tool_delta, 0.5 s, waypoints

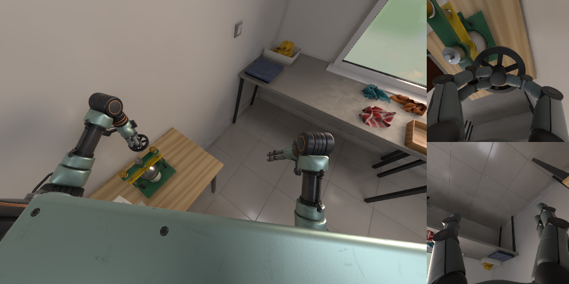R 329 579 277, 15 96 26, -98 11 13, 126, tips 0 -75 146, 12 74 147, -12 74 147. L -358 572 360, 0 100 0, -41 0 91, 20, tips 0 20 129, 12 -16 131, -12 -16 131. Base. Camera 842, 0 85 53, 100 0 0

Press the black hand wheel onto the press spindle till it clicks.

R499500500500500500500t500500500i500500500m500500500 L523420485501500522486t500485492i500515491m500514492 B501500500
